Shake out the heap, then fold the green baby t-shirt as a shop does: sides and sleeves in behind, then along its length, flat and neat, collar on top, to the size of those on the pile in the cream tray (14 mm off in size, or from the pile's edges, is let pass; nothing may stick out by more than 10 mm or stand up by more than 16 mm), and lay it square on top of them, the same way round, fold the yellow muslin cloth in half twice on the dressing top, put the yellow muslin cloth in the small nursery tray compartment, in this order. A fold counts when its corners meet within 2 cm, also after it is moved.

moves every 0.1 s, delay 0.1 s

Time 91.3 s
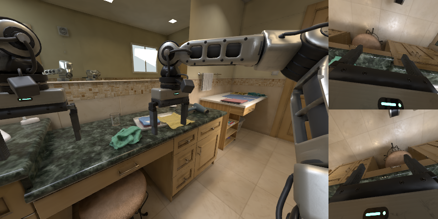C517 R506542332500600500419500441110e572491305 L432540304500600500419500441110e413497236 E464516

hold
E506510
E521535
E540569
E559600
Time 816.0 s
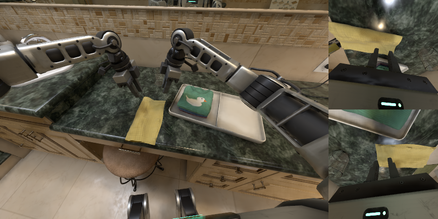C548 R499583354473596500513504401026e565548307 L471582346529596502517493598027e409527290 E494548

R488500499500498500500 L489500497500498500500 B500500493
R491500499500498500500 L491500498500498500500
R492500499 L493500498
R494500500500499500500 L494500498500499500500
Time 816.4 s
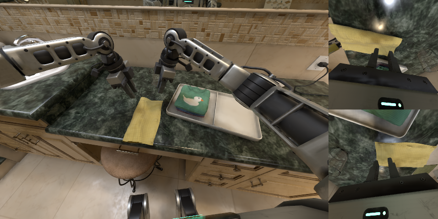C548 R494582354473596499516503401026e561548308 L467582345528596503514493599027e405527288 E494548

R496500500 L496500499
hold
R499500500
L500500499
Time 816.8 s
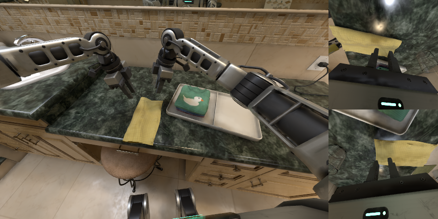C548 R493583354473596499517503401026e560547308 L465582345528596503513493599027e404527287 E494548

hold
hold
R500504500500504500500 L503504505499500500500
R499508501499508500500 L506508511498500501500
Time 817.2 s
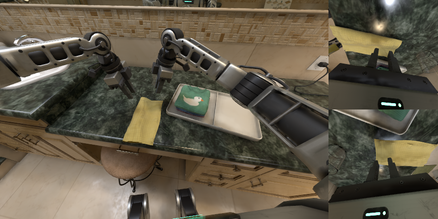C548 R493583354473596499515504401026e560548308 L466583346529596503513493599027e405528288 E494548

R499512501498511499500 L508512516498500501500
R498513501498513499500 L509513519498500501500
R497514501499513499500 L510515519497500501500
R498514502499512500500 L510515518497500502500
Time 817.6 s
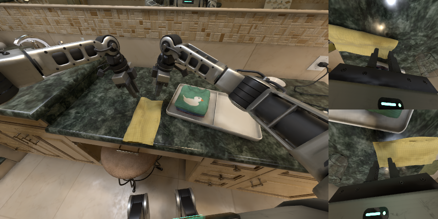C548 R492588354474597502497501400026e560550307 L469588353527596499513498599027e416530293 E494548

R499515502499509500500 L508515514
R499515501499507500500 L507515510
R498516501 L506516505500500500500
R498516501 L505517502
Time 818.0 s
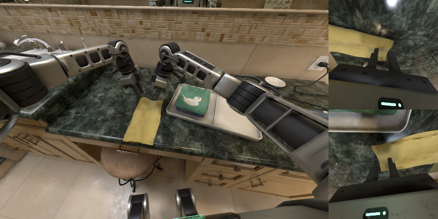C548 R491595355474597503486500401026e559554306 L473595357526597497513500599027e424534296 E494548

R498516501 L504516500
R498514501 L503514500
R499513500 L503512500
R500511500 L502511500
